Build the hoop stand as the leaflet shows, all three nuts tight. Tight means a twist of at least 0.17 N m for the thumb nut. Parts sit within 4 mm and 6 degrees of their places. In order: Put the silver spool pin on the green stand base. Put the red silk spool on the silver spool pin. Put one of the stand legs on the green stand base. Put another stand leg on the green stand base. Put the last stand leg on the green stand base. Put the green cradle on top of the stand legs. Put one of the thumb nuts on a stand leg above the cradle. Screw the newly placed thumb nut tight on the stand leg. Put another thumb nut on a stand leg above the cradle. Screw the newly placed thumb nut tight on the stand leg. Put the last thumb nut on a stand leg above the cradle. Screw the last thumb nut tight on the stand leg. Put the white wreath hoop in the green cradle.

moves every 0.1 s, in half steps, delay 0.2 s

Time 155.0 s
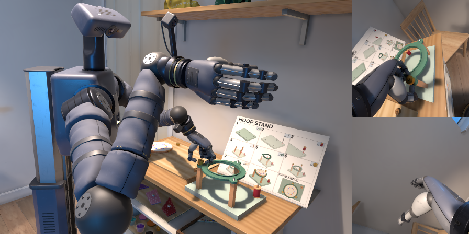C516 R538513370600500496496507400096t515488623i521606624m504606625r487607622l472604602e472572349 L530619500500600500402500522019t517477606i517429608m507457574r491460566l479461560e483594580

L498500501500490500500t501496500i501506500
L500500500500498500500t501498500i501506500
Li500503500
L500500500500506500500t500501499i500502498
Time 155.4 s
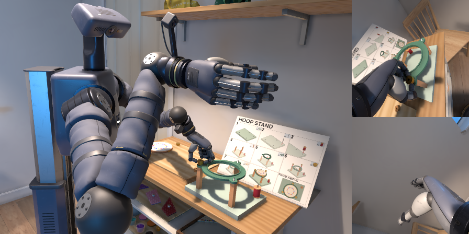C516 R538513370600500496496507400096t515488623i521606624m504606625r487607622l472604602e472572349 L530619500500600501401499516011t517473607i518436609m507457574r491460566l479461560e484595578

L500500500500524500500t500497498i501504497m500500498r500500498l500500498
L501500502500546500500t500493497i502508496m500500497r500500497l500500497
L501502502500572500500t500492497m500500497l501500497
L500502500498594501500t500491497i502510496m500500497r499500497l501499497
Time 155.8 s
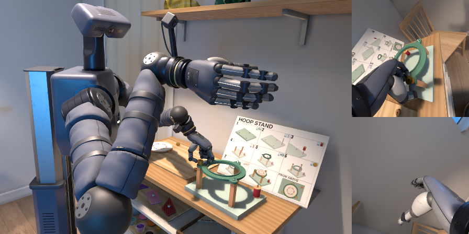C516 R538513370600500496496507400096t515488623i521606624m504606625r487607622l472604602e472572349 L530619500499600501404499529010t518472606i518437607m507457573r491460565l479461559e483594579

L500502500498600501500i501511496m500500497r499500497
L502502499498598501500m500500497l500500498e513452521
L502502499499596503500m500500497r500500497l500500498
L500502500499594503500
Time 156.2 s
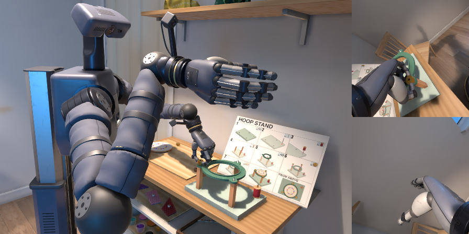C516 R538513370600500496496507400096t515488623i521606624m504606625r487607622l472604602e472572349 L530619500500600501444499583009t518471606i518437608m507457569r490460561l479460555e481586588

L499502498498598501500m500500497r500499497l500499498
L499504498498602501500
L499504498500604500500
L499502498500606500500m500499498r500499498l500499499
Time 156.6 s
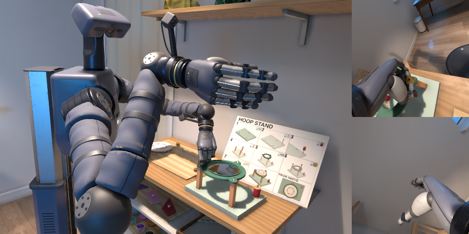C516 R538513370600500496496507400096t515488623i521606624m504606625r487607622l472604602e472572349 L531619499500600501514499599009t518471607i518437608m507457565r490459558l479460553e488580585

L499502498501606502500e558472426
L497502499501606502500
L498502501500592500500m500499499r500498499e544466434
L498502501502570499500e533460454
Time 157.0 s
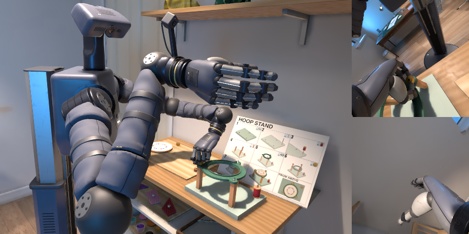C516 R538513370600500496496507400096t515488623i521606624m504606625r487607622l472604602e472572349 L530619499500600500580500559010t518471607i518437609m507456563r490458556l478459551e500577571

L498502501502542499500e521464474
L500502500500518500500
hold
hold
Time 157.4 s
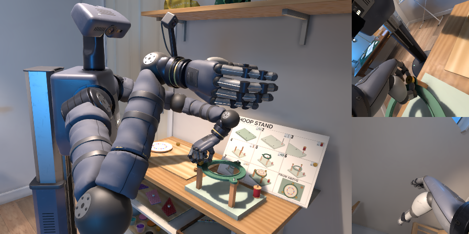C516 R538513370600500496496507400096t515488623i521606624m504606625r487607622l472604602e472572349 L530619499500600500598500519010t518471607i518437609m507455562r490457556l478459551e507569560

L500502500502498499500t499493497
L500502500502494499500t500496498i501505498
L500502500500486500500t500501500i500500501
L501502502500464500500t500502500i500498500
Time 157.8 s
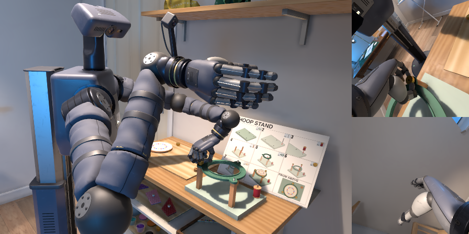C516 R538513370600500496496507400096t515488623i521606624m504606625r487607622l472604602e472572349 L530619499500600500598500519010t518471607i518437609m507455562r490457556l478459551e507569560

L501502502500440500500t500504501i500497500
L501500502500414500500t500504501i500496499e465514567
L501498502500396500500t499505500i499494499m500501503r500502502l500501502
L502498504500388500500t499502499m500502507r500501504l501503503e444506589
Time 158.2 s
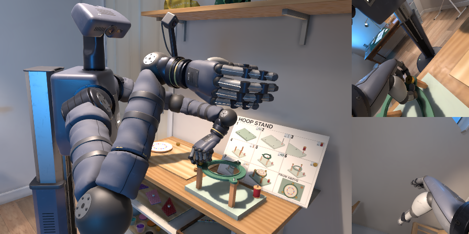C516 R538513370600500496496507400096t515488623i521606624m504606625r487607622l472604602e472572349 L530620499500600501586500551015t518474607i518434609m507455562r490457556l478459551e505571566

L501498502499386498500i499498499m500501508r500502507l501502505
L501498502499394498500m500501507
L498498501499404498500m500500505r500500504l500500503
L498500501499410498500r500500502
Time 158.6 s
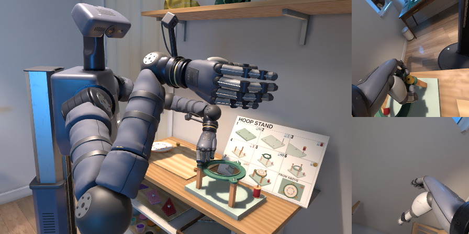C516 R538513370600500496496507400096t515488623i521606624m504606625r487607622l472604602e472572349 L531619499500600501519499598019t517477607i517429608m507457570r490459561l479461556e494572583

L498500501497412499500r500500502l500500502e463532520
L497500499498412501500e464576496
L498500501500402500500m500500501r500500502l500500502e471594471
L501500502502394499500r500501501
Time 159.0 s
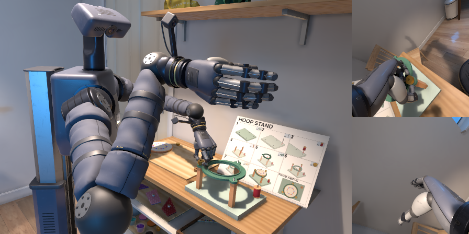C516 R538513370600500496496507400096t515488623i521606624m504606625r487607622l472604602e472572349 L530619499499600500446499584019t517477606i517429607m507457574r490459565l478461558e483579591

L503498501502404499500
L502498499502422499500
L500500500502452499500
L499502503502482499500
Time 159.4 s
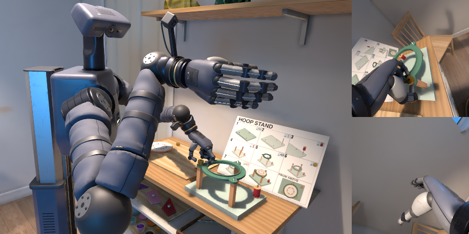C516 R538513370600500496496507400096t515488623i521606624m504606625r487607622l472604602e472572349 L530619500500600500407500536019t517477606i517429607m507457574r490460566l478461560e482590584

L499502503
hold
hold
hold
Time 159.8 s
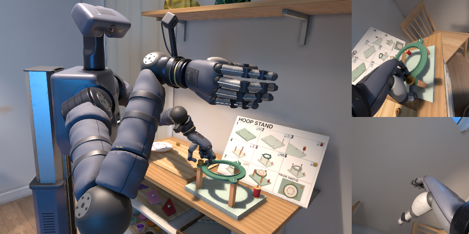C516 R538513370600500496496507400096t515488623i521606624m504606625r487607622l472604602e472572349 L530619500500600500402500522019t517477606i517429607m507457574r490460566l478461560e483593580

L499500498500498500500t501495500i501505500
L500502500498496501500
Lt500496500i500505500
L498500501500500500500t500498500i500505500
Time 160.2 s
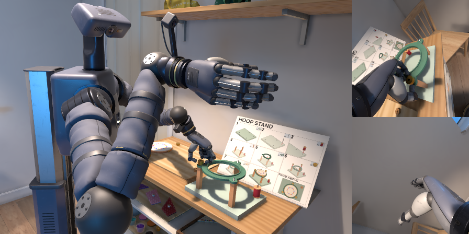C516 R538513370600500496496507400096t515488623i521606624m504606625r487607622l472604602e472572349 L530619500500600500402500521015t517475606i517432607m507457574r490460566l478461560e484593580

L500500500500502500500
L500500500500506500500t499502499i500501499
L500500500500524500500t500498498i501503498m500500498r500500499l501500498
L500500500500546500500t500493497i501506497m500500497r500500497
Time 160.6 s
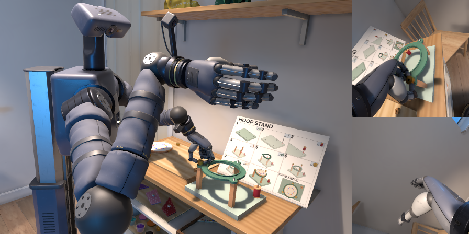C516 R538513370600500496496507400096t515488623i521606624m504606625r487607622l472604602e472572349 L530619500500600500402500521011t518473607i518436608m507457574r490460566l478461560e483593580

L501502502501572502500t501492497i501507497m500500497l501499497
L500500500501592502500t500491497i501509497m500500497r500500497
L500500500498598501500m500500497r500500497l501500497
L502502499498598501500m500500497r500500497l500500498
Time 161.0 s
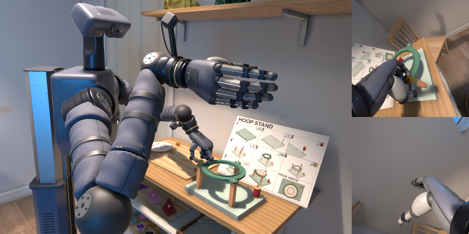C516 R538513370600500496496507400096t515488623i521606624m504606625r487607622l472604602e472572349 L530620500499600501420499560010t518472606i518436607m507457571r490460563l479461557e481589586

L502502499498598501500i502510496m500500497r500500497l500500498
L502502499498600501500m500500497r500500497l500500498
L499502498498600501500
L499502498498602501500m500500497r499499498l500499498
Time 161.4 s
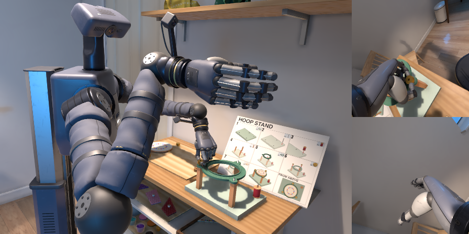C516 R538513370600500496496507400096t515488623i521606624m504606625r487607622l472604602e472572349 L531619500499600501482499598009t518471606i518436608m507457567r491460560l479460554e484581589

L499502498500604500500
L498502496500604500500
L499502498500604500500m500499499r500499499l500499499
L497502499500602500500e551474424
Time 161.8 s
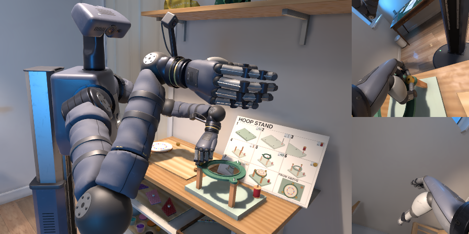C516 R538513370600500496496507400096t515488623i521606624m504606625r487607622l472604602e472572349 L531619499500600500563500577009t518471606i518436608m507457564r490459557l479459552e497579573

L497502499502586499500e542458441
L497502499503564501500m500499499r500498499e534450457
L498502501503538501500
L501502502500514500500
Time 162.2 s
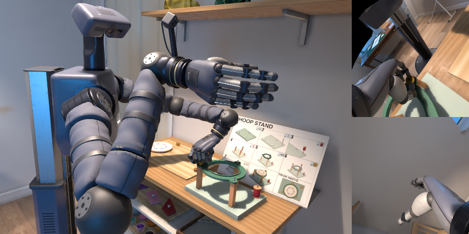C516 R538513370600500496496507400096t515488623i521606624m504606625r487607622l472604602e472572349 L530619499500600500596500529010t518471606i518436608m507456563r490459556l478459551e505574563

hold
hold
L500502500502494499500t500494497i501509496
L500502500502486499500t500497499i500504499
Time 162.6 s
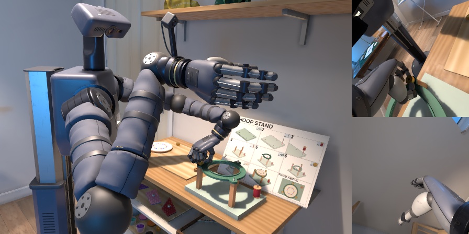C516 R538513370600500496496507400096t515488623i521606624m504606625r487607622l472604602e472572349 L530619499499600500598501518010t518471606i518436608m507455563r490457556l478459551e507570560

L500502500500464500500t500501500i500499500e488502529
L500502500500440500500t500502500i500498500
L502500504500414500500t500504500i500497500
L502498504499394498500t500505501i500496500
